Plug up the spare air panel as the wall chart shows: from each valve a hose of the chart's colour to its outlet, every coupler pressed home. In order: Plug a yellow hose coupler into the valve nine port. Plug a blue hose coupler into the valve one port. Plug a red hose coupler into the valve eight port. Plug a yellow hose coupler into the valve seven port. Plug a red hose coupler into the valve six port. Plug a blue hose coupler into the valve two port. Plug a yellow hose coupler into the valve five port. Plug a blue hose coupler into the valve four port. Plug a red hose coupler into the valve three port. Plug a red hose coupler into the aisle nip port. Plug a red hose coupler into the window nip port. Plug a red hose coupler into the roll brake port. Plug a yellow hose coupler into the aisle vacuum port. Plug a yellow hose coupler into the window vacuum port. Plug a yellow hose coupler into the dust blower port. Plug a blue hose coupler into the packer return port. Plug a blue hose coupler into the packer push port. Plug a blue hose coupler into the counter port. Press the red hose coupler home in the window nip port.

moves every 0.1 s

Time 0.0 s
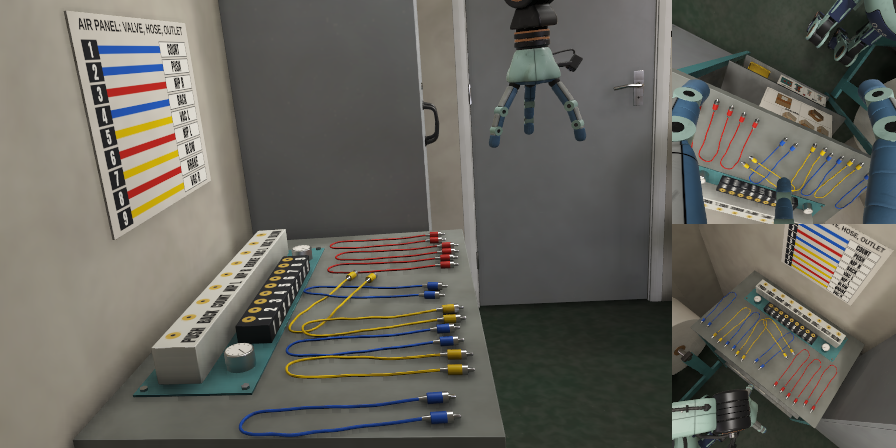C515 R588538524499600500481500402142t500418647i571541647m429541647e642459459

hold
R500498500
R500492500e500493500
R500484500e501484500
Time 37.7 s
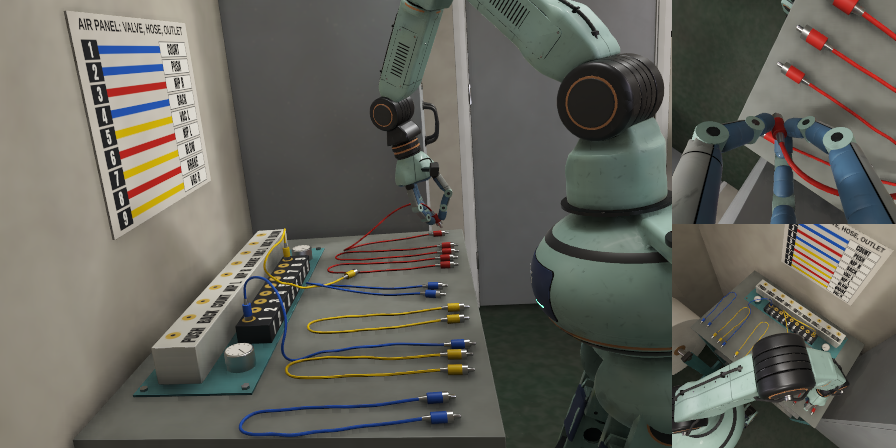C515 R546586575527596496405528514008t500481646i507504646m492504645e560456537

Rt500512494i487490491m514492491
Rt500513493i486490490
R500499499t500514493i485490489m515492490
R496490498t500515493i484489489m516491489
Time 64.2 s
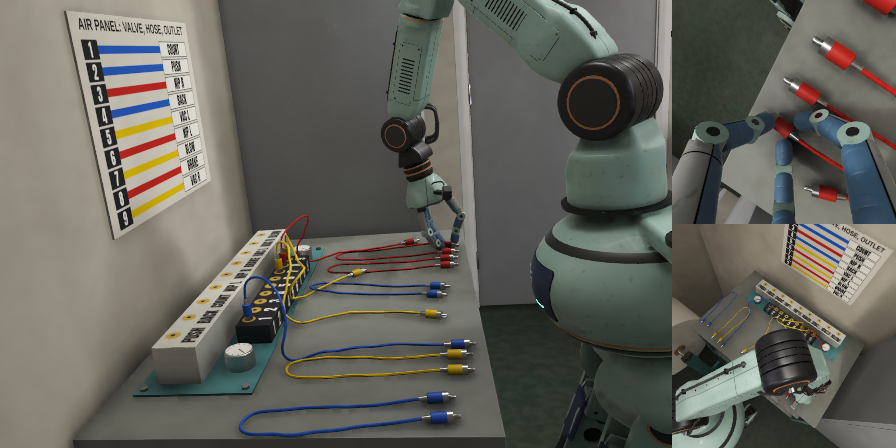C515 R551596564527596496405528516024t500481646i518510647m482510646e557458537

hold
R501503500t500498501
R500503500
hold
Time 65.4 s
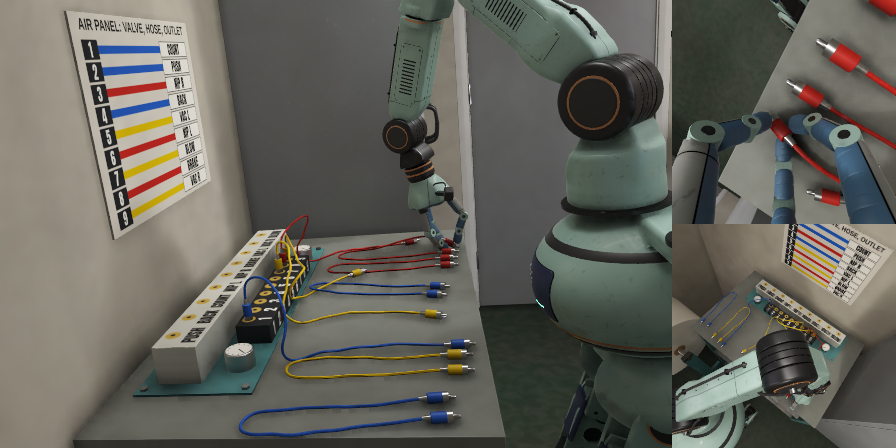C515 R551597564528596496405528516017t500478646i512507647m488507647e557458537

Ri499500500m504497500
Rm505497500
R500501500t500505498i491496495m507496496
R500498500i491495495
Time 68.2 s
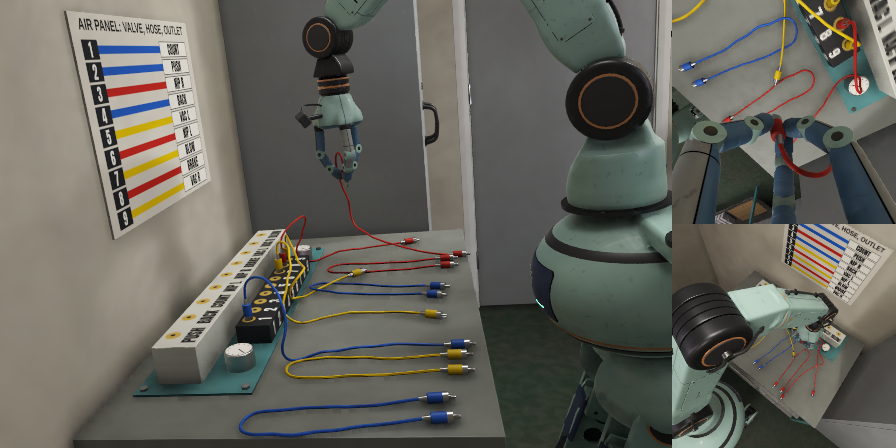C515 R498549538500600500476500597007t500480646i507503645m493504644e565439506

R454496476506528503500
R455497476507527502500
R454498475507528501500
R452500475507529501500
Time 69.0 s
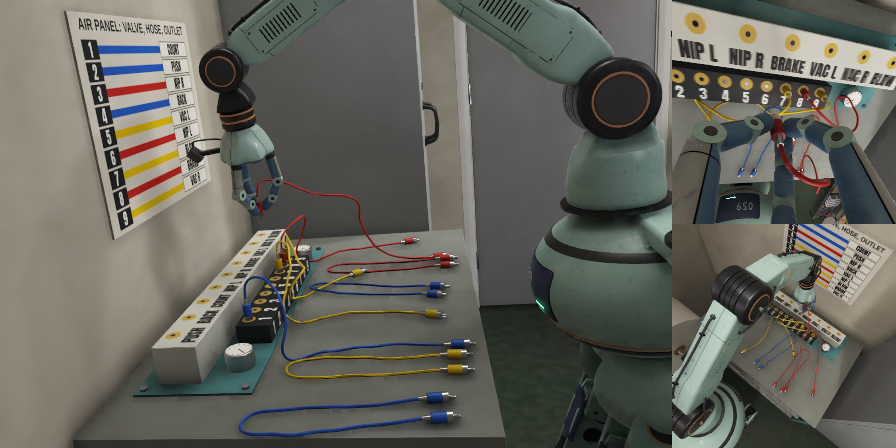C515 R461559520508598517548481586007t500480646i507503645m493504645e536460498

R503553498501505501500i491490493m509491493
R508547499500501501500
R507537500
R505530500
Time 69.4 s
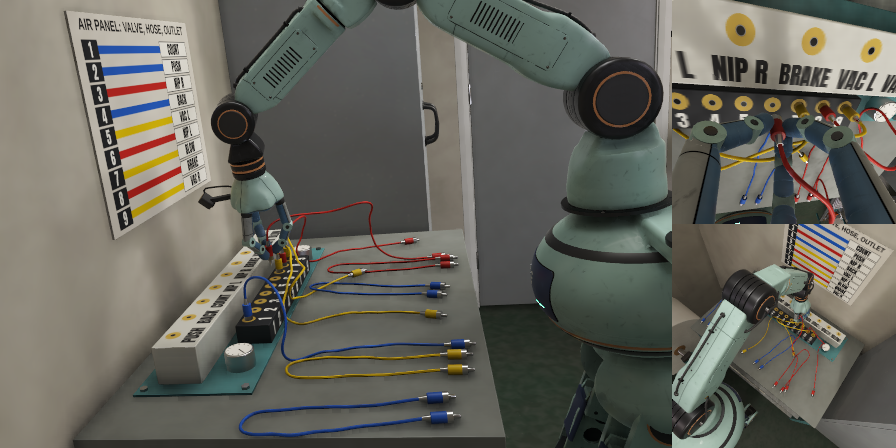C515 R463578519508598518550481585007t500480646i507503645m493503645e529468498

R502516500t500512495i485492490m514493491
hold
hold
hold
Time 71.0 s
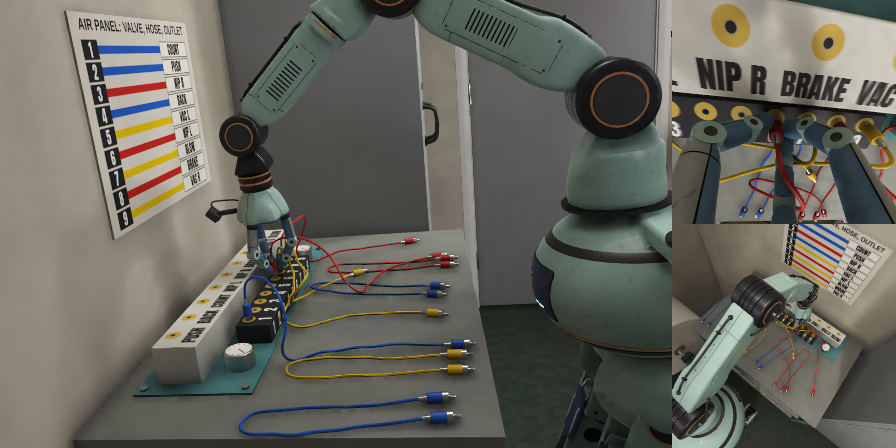C515 R464585520507600506550491586007t500480646i505503645m494504645e528471503

Rt500512495i487493492m512492492
Rt500513494i486492490m514491490
Rt500514494
hold
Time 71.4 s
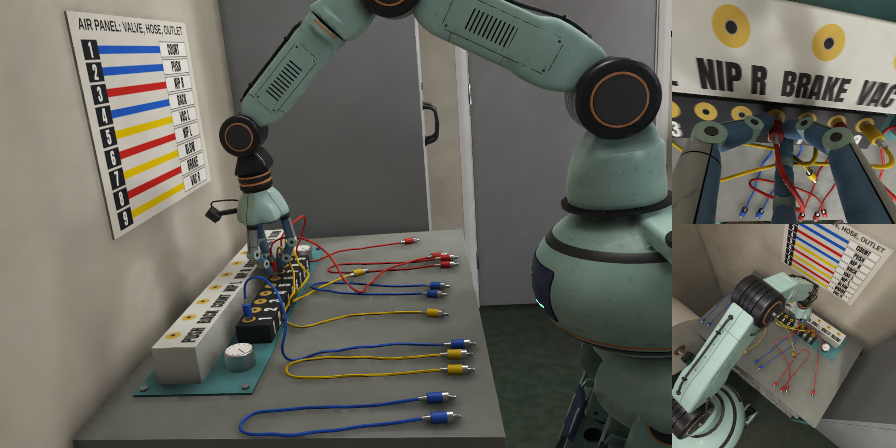C515 R464585520507600506550491586006t500480646i505503644m494504645e528471503

hold
hold
hold
hold
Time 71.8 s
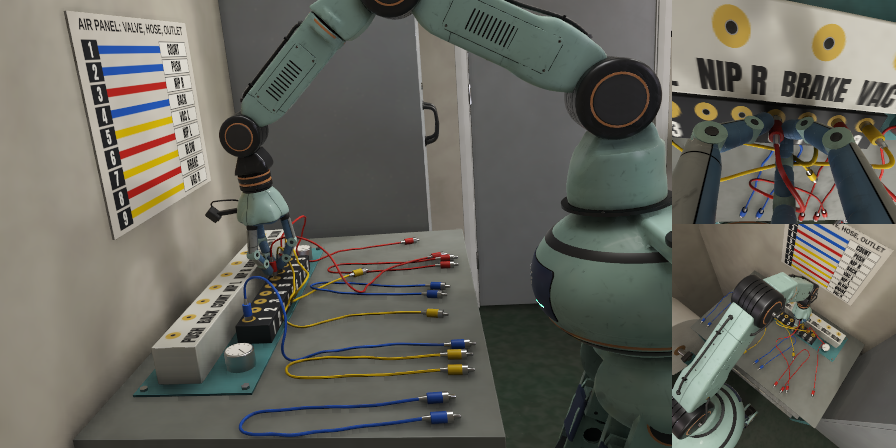C515 R464585520507600506550491586006t500480646i505503644m494504645e528471503

R501506500t500516492i483490488m517490488
R501510500t500524486i474485478m526485478
R501513501t500525486i473485477m527484477
R501515501
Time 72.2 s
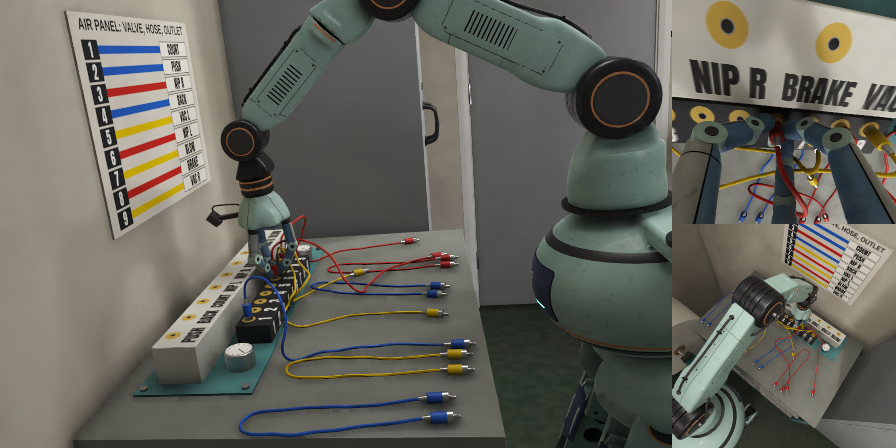C515 R464588520506600506550492586005t500481645i504503644m494504644e527473503

R501512501
hold
hold
hold
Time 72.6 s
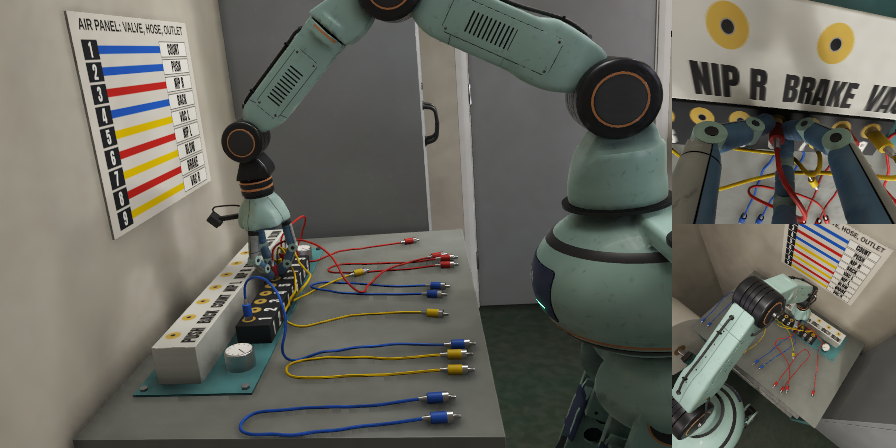C515 R464588520506600506550492586005t500482645i504503644m494505644e527473503

R500506501i475485478m526484478
R500502500t500517492i484490487m517489487
R500501500t500506498i501500498m501498497
R500500500t500499501i512506502m489505502
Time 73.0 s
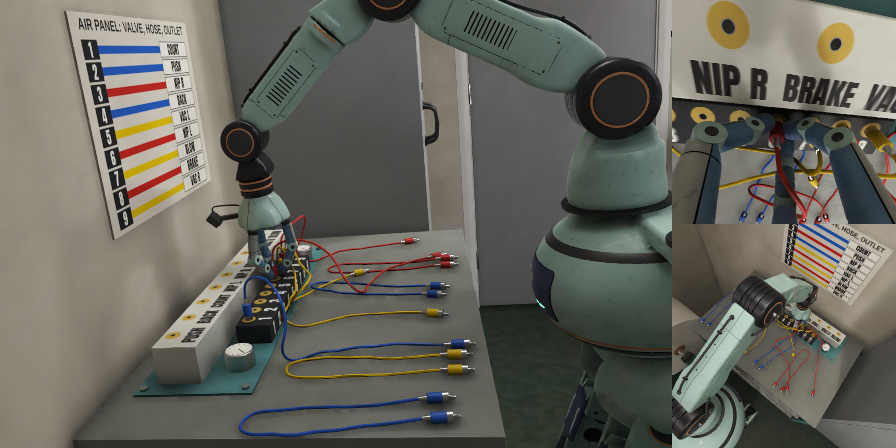C515 R464587520507600506550492586007t500481645i506504644m493506644e527473503

R499495500t500498501i514507502m488506502
R499491500t500498501i512506503m487505503
R500492500t500499501i506503502m490504502
Rm493503501
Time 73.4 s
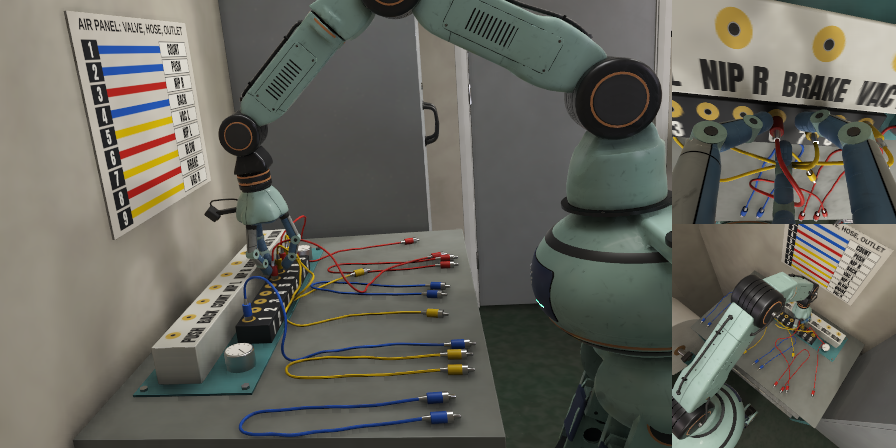C515 R463585520507600506550491586027t500479647i518510647m480511647e528471503

Rt500501500m499501500
R500501500m503499500
Ri499500500
hold
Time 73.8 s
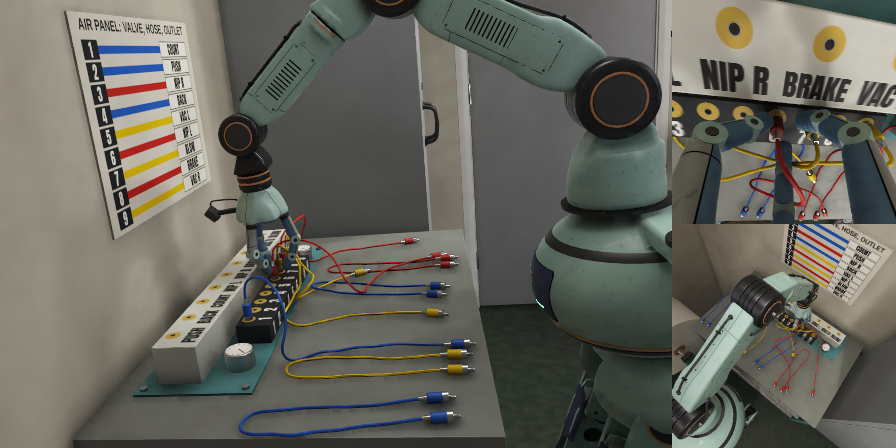C515 R463585520507600506550491586026t500480647i518510647m481510647e528471503

hold
hold
hold
hold
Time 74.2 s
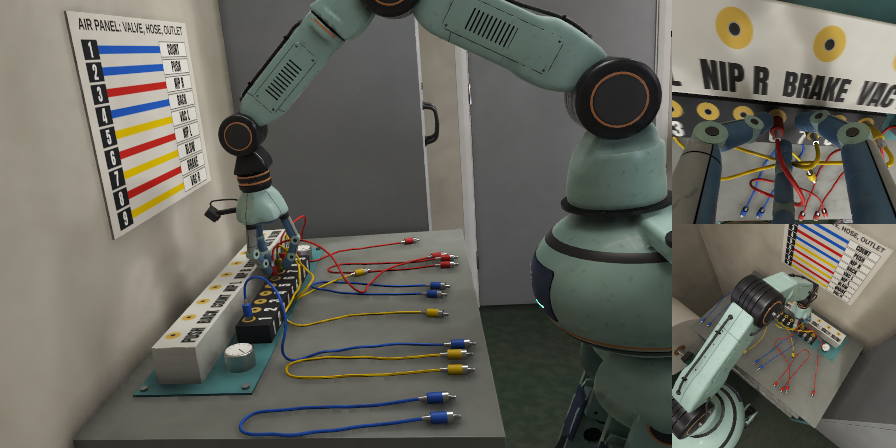C515 R463585520507600506550491586025t500480647i517510647m482510647e528471503

hold
hold
hold
R499488499
R498475498
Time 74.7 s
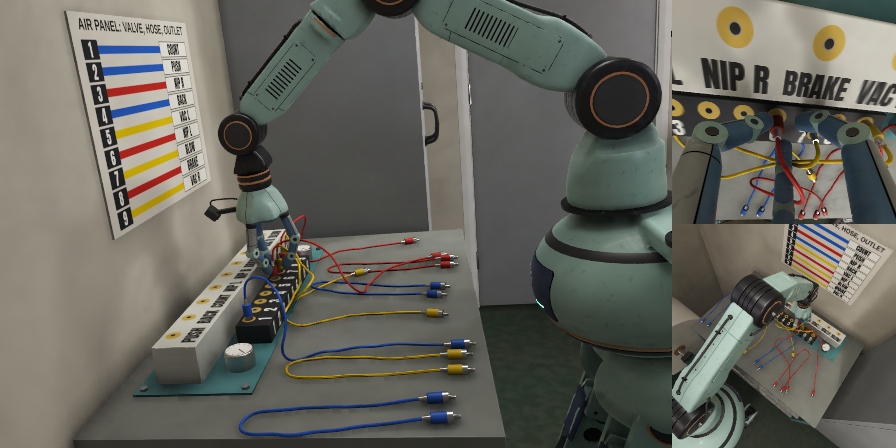C515 R463583520507600506550491586025t500480647i517510647m482510647e528470503

R498464498
R499459495
R506465481500496500500
R515476465499491500500
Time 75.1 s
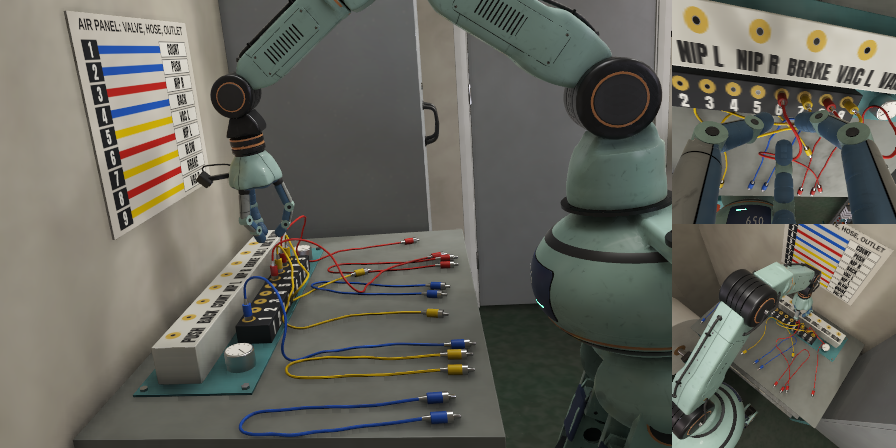C515 R464567516506600506548492588025t500480647i517510647m482510647e534462500

R523488454497483501500
R527498450495474501500
R528503450494468501500
R527505451493465500500
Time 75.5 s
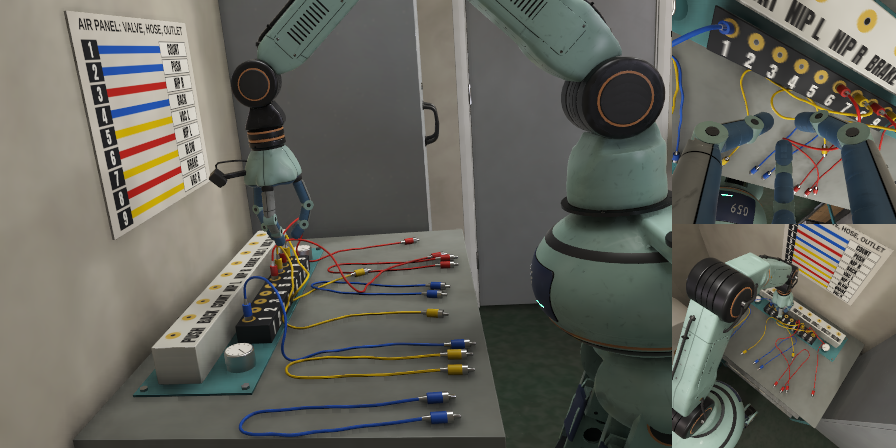C515 R474565494502600502513498599025t500480647i517510647m482510647e543452491

R526506452493464499500
R527507451493464499500
R527507451493464498500
R526508452493464496500
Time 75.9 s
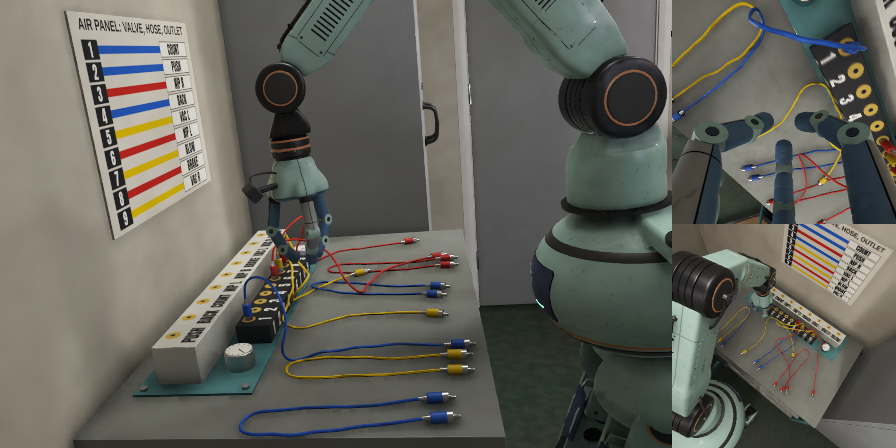C515 R485567472504600494460507591025t500480647i517510647m482510647e547448483

R526510451493463495500
R525512451494464495500
R525514452495464495500
R525515452495465494500
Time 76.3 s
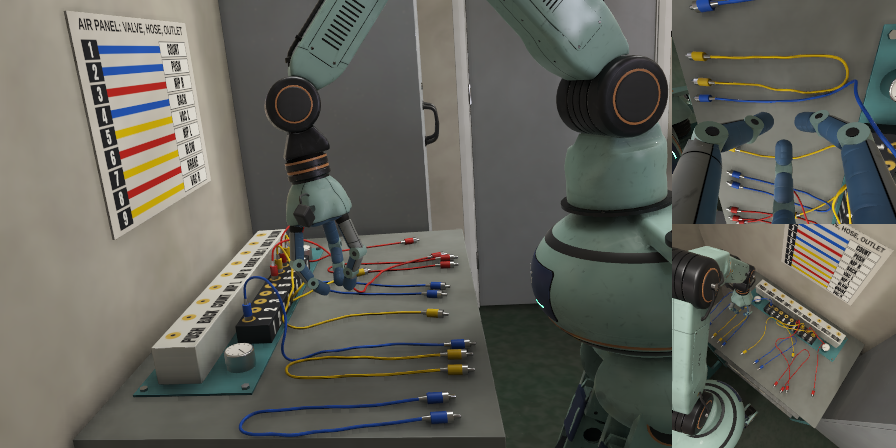C515 R496572450515599492418517555025t500480647i517510647m482510647e546450474

R524518452496466493500
R524521453497468494500
R521521460498477496500
R518521466499486497500
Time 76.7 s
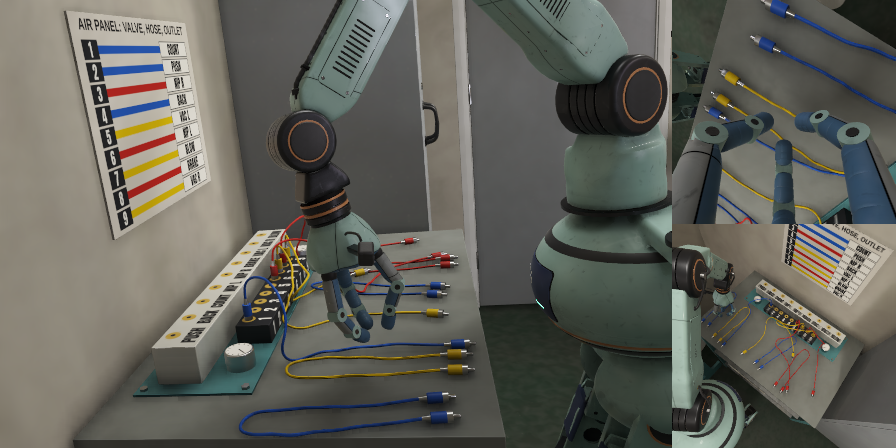C515 R506581430526597497404526513025t500480647i517510647m482510647e543458460

R514519474499492498500
R510515483
R505508491
hold
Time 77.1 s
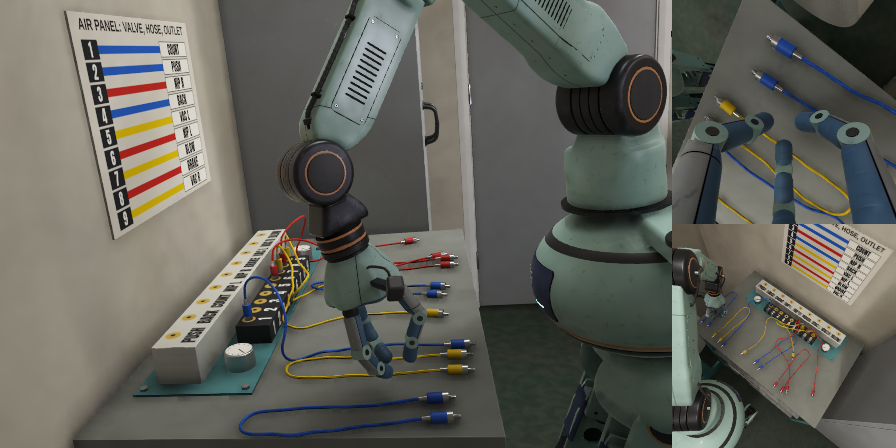C515 R511587421528596499404528506025t500480647i517510647m482510647e542462454

hold
hold
hold
R508505496
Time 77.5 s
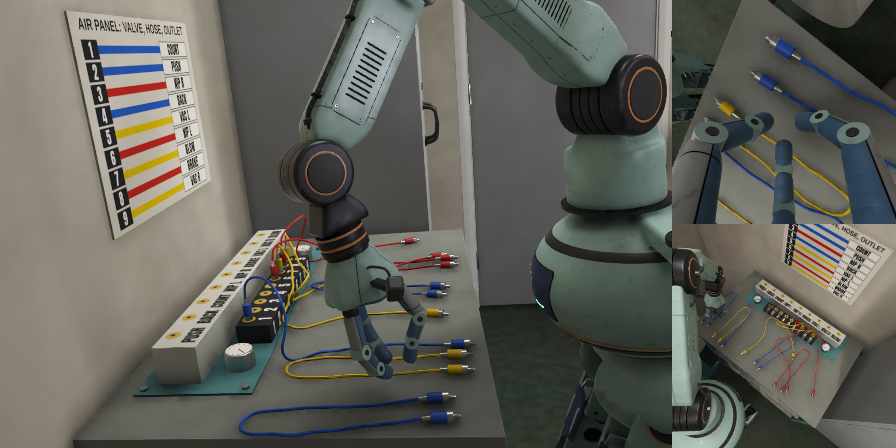C515 R511587421528596498404528506025t500480647i517510647m482510647e542462454

R516509492
R519511491
R518511491
R514511493
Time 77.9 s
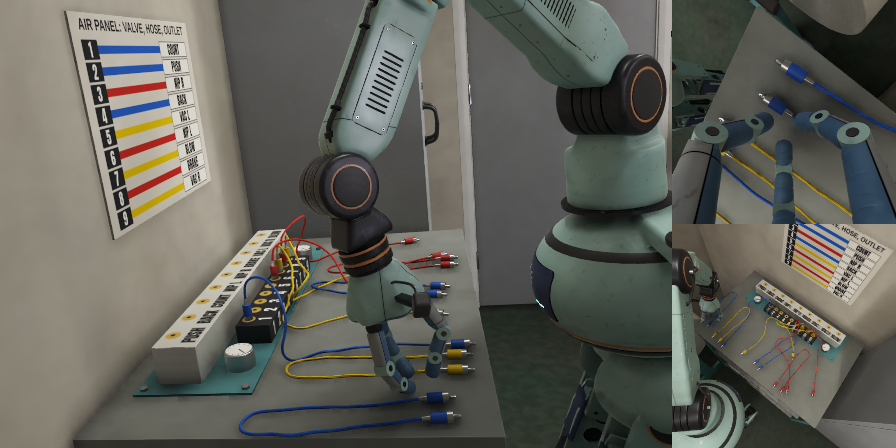C515 R518592417527596498404528506025t500480647i517510647m482510647e543463450

R509512496
R505510498
R503507499
R503504500
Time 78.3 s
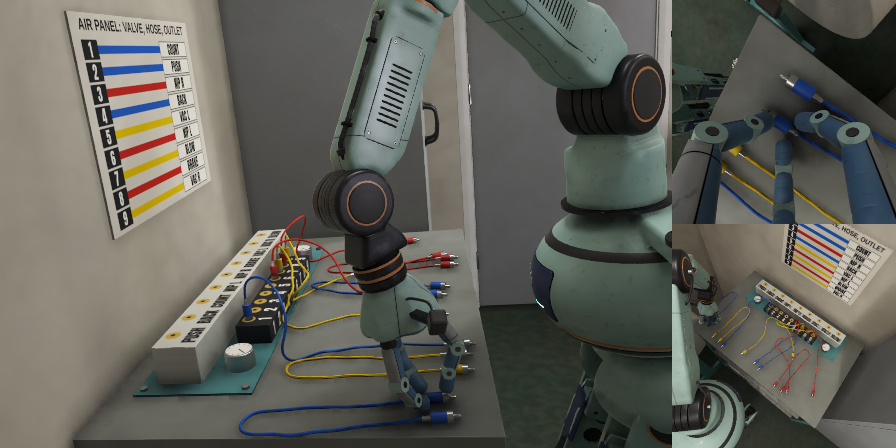C515 R521596416528596498404528506025t500480647i517510647m482510647e543465448

R504503500
R504503500
R504504500t500498501
R503504500
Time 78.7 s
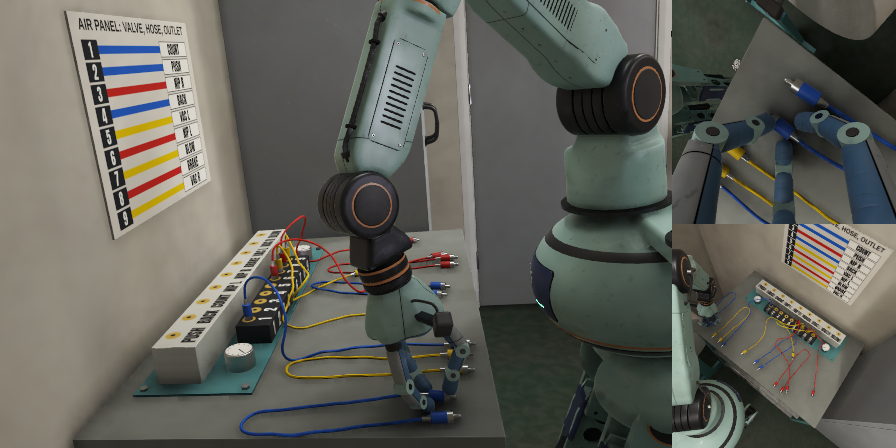C515 R522596416528596498404528506023t500482646i517510647m482510647e543465448

Rt500497502
hold
hold
hold
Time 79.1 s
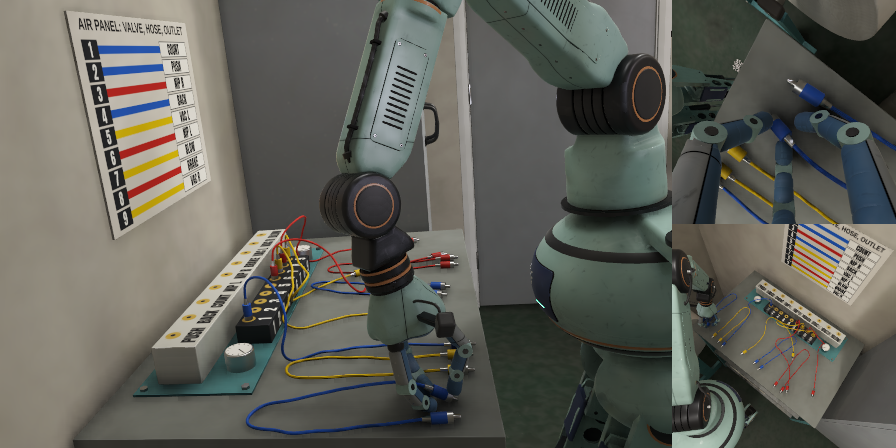C515 R523597416528596498404528506025t500479647i517510647m482510647e543465447

Ri496497500m505497500
Rt500501500
Ri495497500m505497500
Ri495497500m505497500
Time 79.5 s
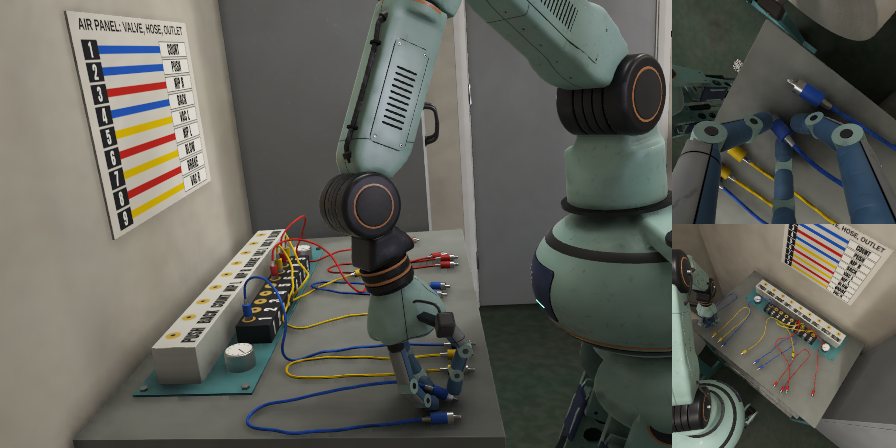C515 R523597416528596498404528506018t500479647i513508647m487507647e543465448

Ri495497500m505497500
Ri495497500m505497500
R500502500t500502499i497498498m504498498
R500499500t500507498i492496495m508496495
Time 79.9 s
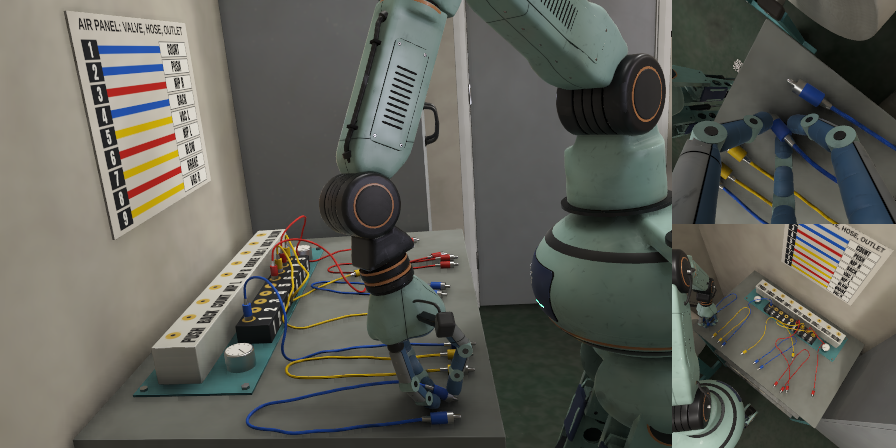C515 R523596416528596498404528506015t500479646i511506648m489506648e543465448

R500495500t500507497m509495494
R499489500i491495495
R499483500t500507497i491495495m509495495
R500478500
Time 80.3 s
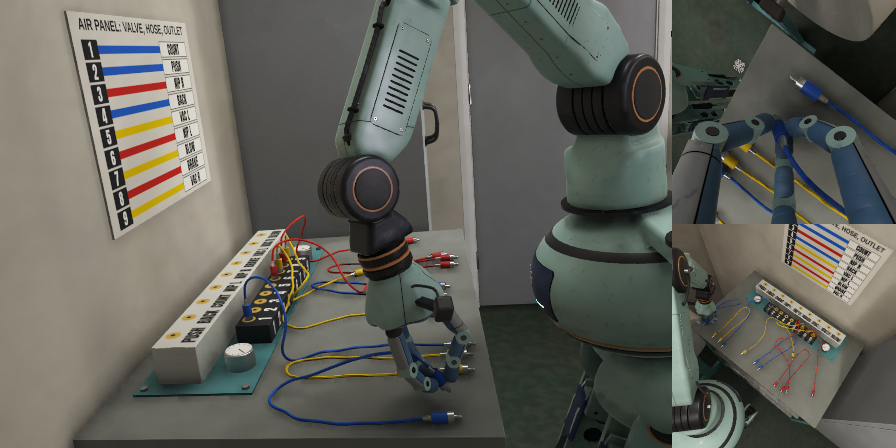C515 R522591416527596498404528506009t500481646i508505645m492505646e545462449

R500478500t500509497i492494495m509494495
R500487500t500509496i491493494m509493494
Rt500510495i490493493m510493493
Rt500511495i489492493m511492493
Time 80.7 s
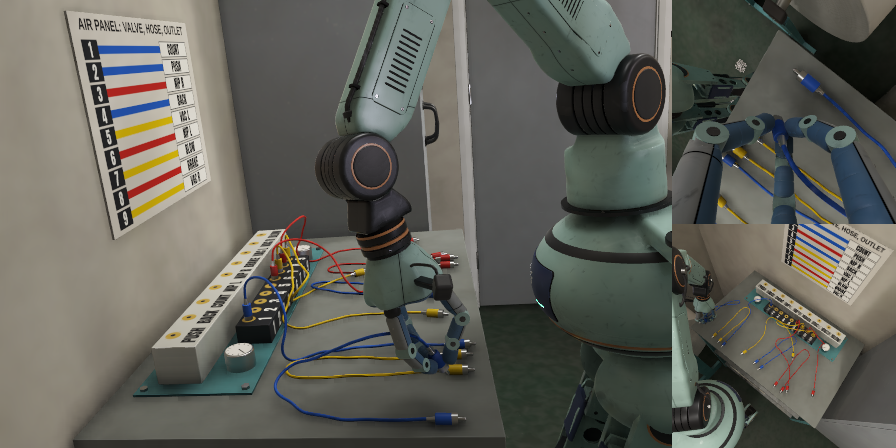C515 R522586416527596498404528506008t500482646i508504645m492505645e548458451

Rt500512494i488492492m511492492
Rt500513494i487492492m512491492
Rt500514493i487491491m513491491
R499498502t500515493i486490491m514490491
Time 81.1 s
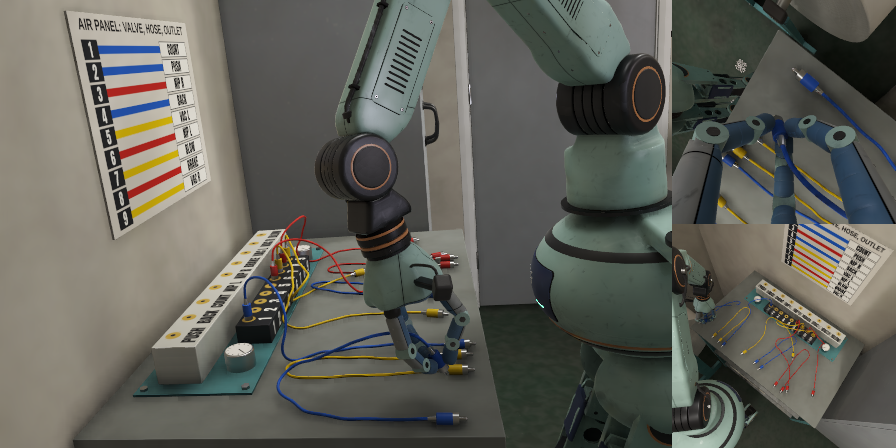C515 R522586416528596498404528506008t500482646i508504645m493504645e547458451

R493491507500498500500t500516492i485490490m514489490
R487484513500495501500t500515492i486490490
R480478520500489503500t500514493i487491492m512490492
R474474524499481504500t500513493i488491492m511491492
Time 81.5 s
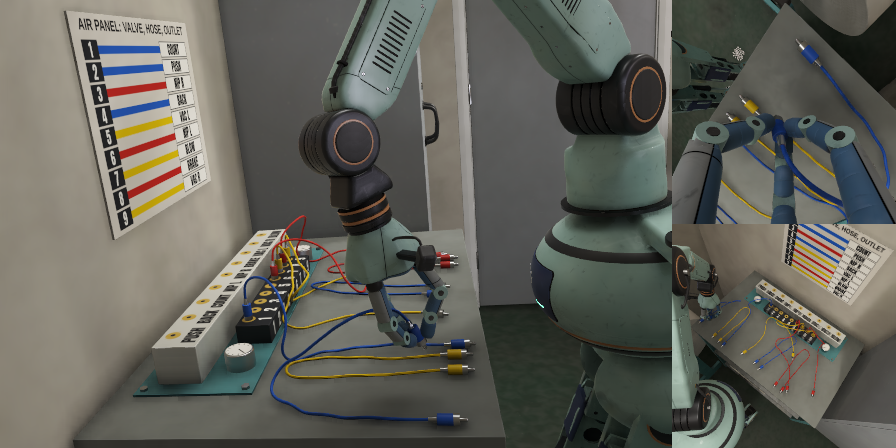C515 R516578423525597501403525494008t500482646i507504645m493504645e549455455

R471475527498472506500t500511494i491493494m509492494
R470479529498466507500t500513494i490492493m510491493
R471483529497465507500t500514493i488491492m511490492
R470485530496465507500t500515493m512490492
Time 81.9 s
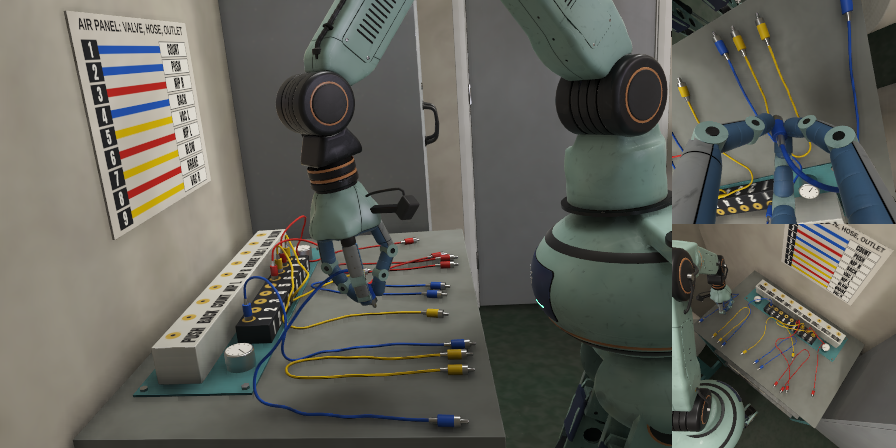C515 R503569437512599506417513446008t500481646i507504645m492504645e551450463

R470488530495465506500
R470491529494466505500
R472494528494468504500
R473495527494470504500
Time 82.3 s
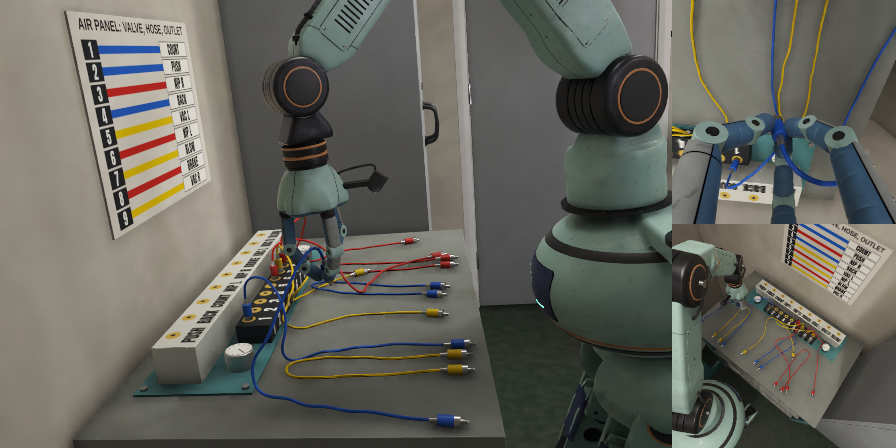C515 R490566450503600500453502412008t500481646i507504645m492504645e551448471

R474496527494472503500
R474497526494472502500i489491492m511490492
R474499526494472501500
R473500527494471500500
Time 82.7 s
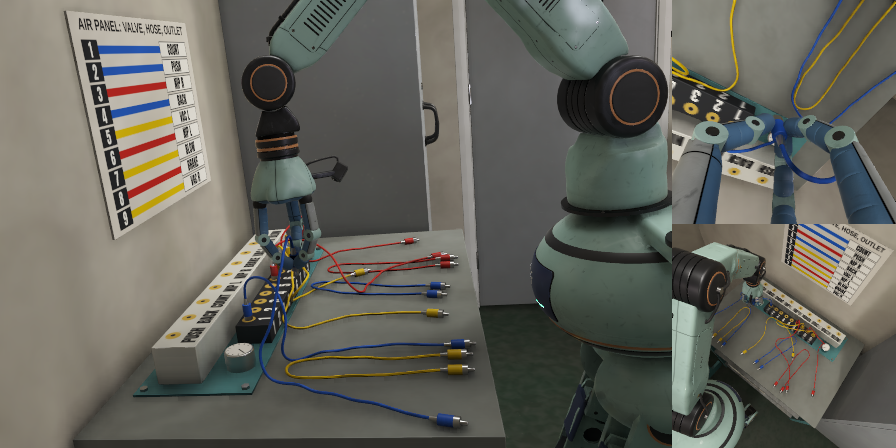C515 R479564462503600491494491401008t500481646i507504645m492504645e546450479

R471500528494470499500
R469502530493471499500
R465507534494474499500
R464514535496480499500i490490492m510490492
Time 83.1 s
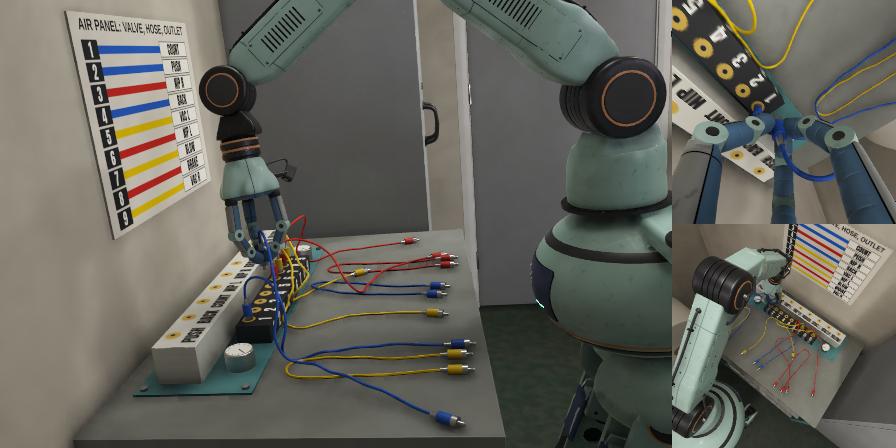C515 R465566476509598484534482408008t500481646i507504645m492504645e535459487

R474526525498490499500
R486535514500497500500
R495533506
R499524502i490491493m509490494
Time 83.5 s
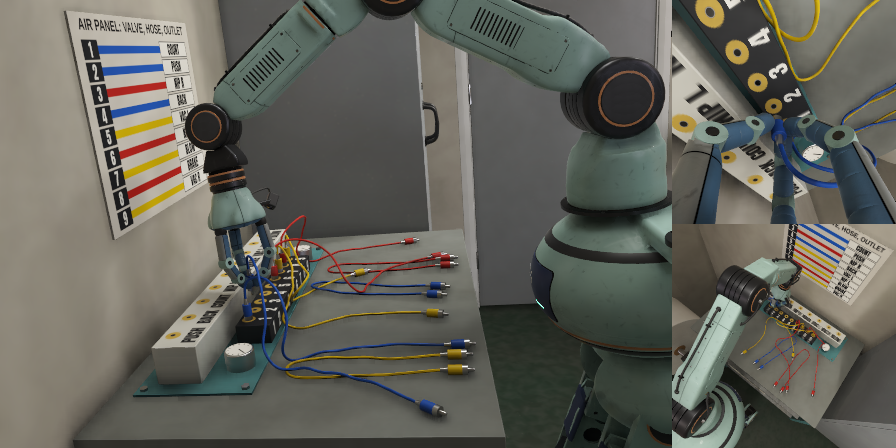C515 R459580482511598484539481410008t500481646i508503645m493503645e526472490

R500512500
R500503500
hold
hold
hold
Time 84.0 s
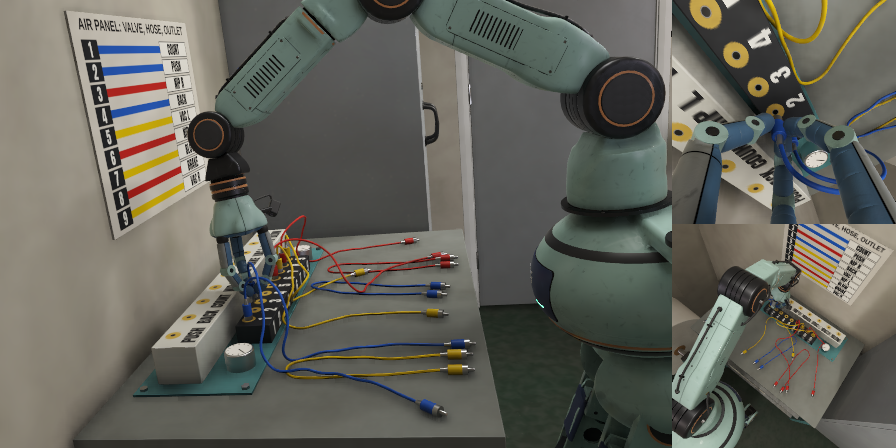C515 R459581482510598484539481410008t500481646i508503645m492503645e525473490

hold
R500503499499500501500
R501507497499500502500
R501507498t500516492i491491493m508490493
R500505499
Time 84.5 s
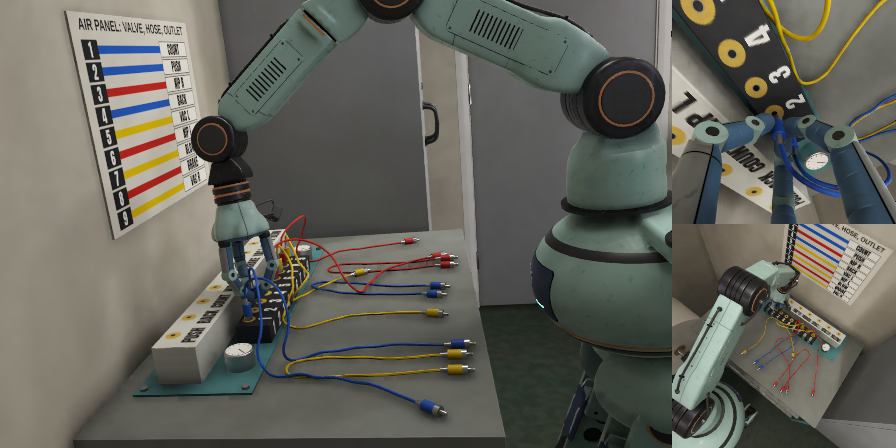C515 R459584481509598483539481410008t500481646i508503645m492503645e525473490

R500504500
R500504500t500514493i494493495m505492495
Rt500511494i496494497m503494497
hold
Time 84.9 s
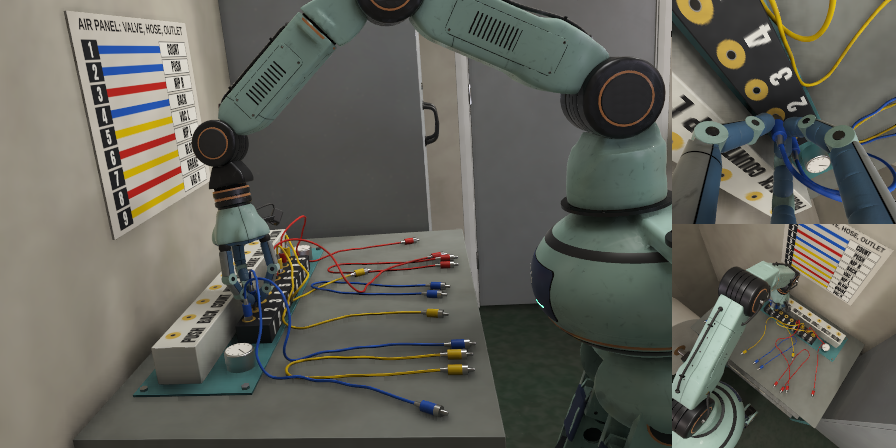C515 R459585481509598483539481410008t500481646i508503645m492503645e525474490

Rt500513494
hold
hold
hold
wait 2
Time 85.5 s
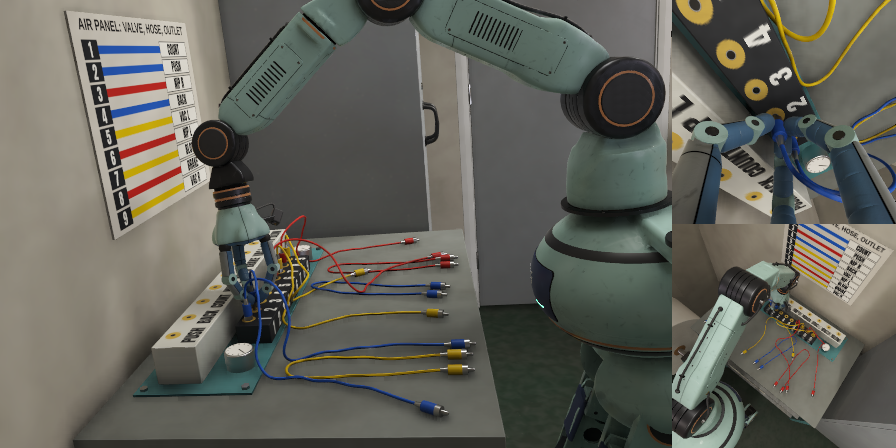C515 R459585481509598483539481410009t500481646i508503645m492504645e525474490

R500505500t500515493i493492495m507492495
R500510499t500520489i486488489m514487489
R501513499t500523487i482486486m518485486
R501514499t500525485i480484483m520483483
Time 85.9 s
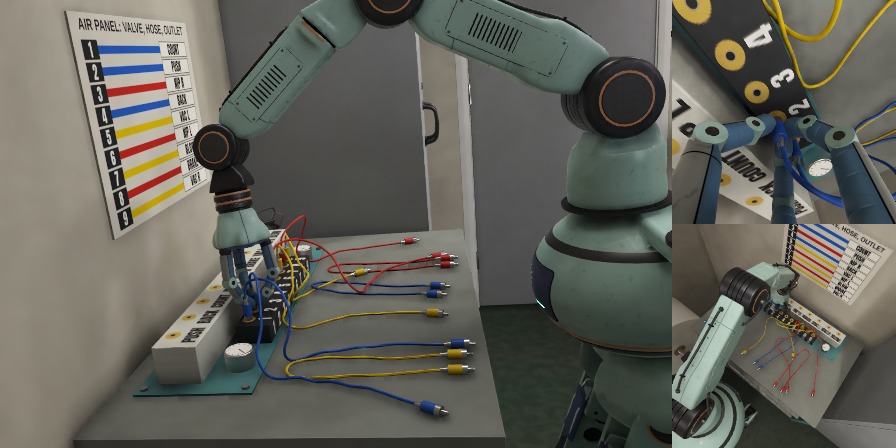C515 R459587481508598484539482410007t500482645i507504645m492504645e524475490

R501511499t500527483i477483480m523482480
R501509498t500523487i473485477m527484477
R501509498
Rm527484477
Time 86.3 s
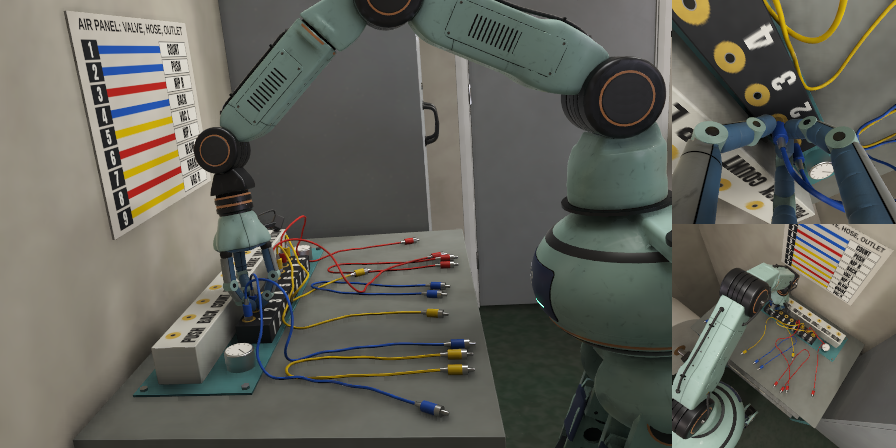C515 R459588481508598484539482410006t500483644i506505644m494505644e524476490

hold
Rt500521489i476485480m524485480
R501506499t500510496i488493493m512493493
R500502500t500499500i501500500m500500501
R500501500t500497500i502501500m498501500
R500500500
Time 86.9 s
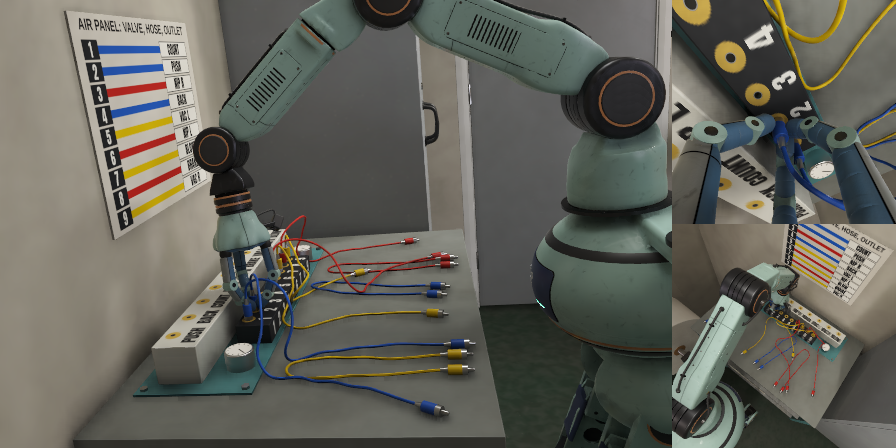C515 R459588481508598484539482410009t500481645i508506645m492506645e524476490

R500496500
R499491501
R499491502
Rt500502500
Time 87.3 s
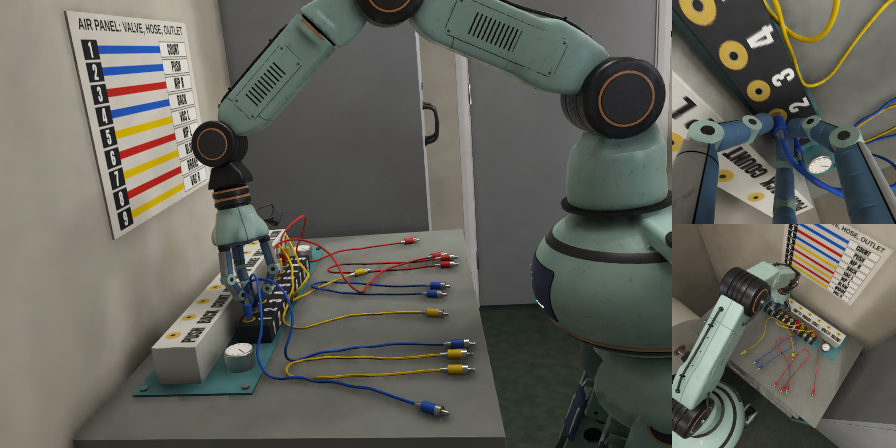C515 R459585482509598483539481410012t500480645i509507645m491506645e525474491

Rt500504499
R500500500t500505500
hold
R499491501i499498499
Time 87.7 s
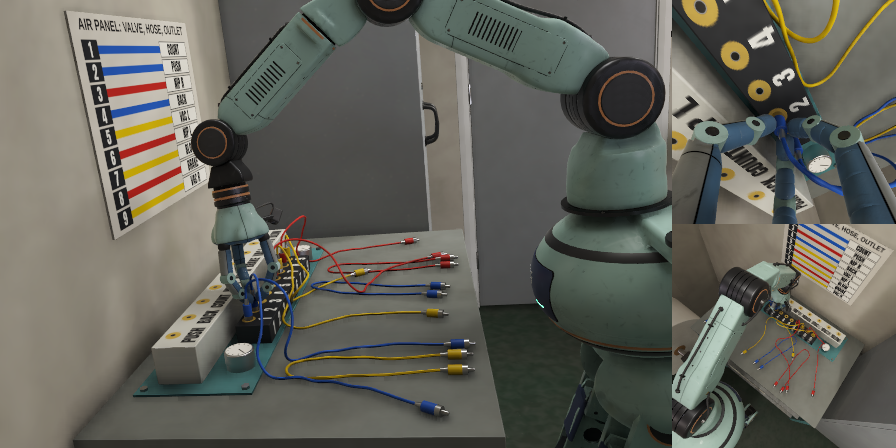C515 R459585482509598483539481410011t500483645i509507645m491507645e525474491

R498480503
R497468506i501500499m500500499
R497458507t500498501i506503501m494503501
R509462498501506501500t500497501i508504501m492504501
